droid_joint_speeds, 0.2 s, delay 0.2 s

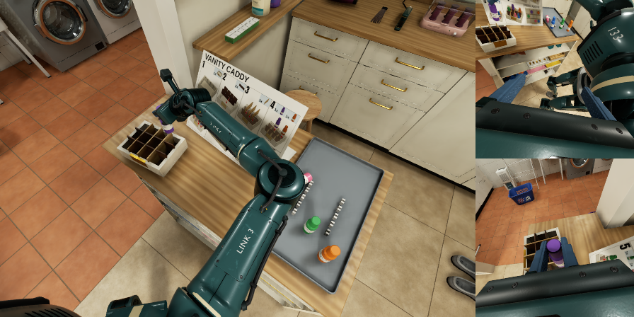R joints 85 45 -87 77 -70 38 -30, 657 -160 1034, 53 63 -57, 76 -64 0, 25. L joints -1 69 45 128 -37 97 -25, 241 258 1183, 0 -81 -59, -99 -9 13, 110. Torso joints 406. Base. Camera 118 -336 1542, 53 -7 -84, -15 -99 -1

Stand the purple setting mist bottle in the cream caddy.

[-0.01, -0.11, 0.02, -0.14, 0.04, 0.05, -0.08, 1.00, 0.00, 0.00, -0.01, -0.01, 0.00, 0.00, -0.01, 0.00, 0.000, 0.000, 0.000, 0.00]
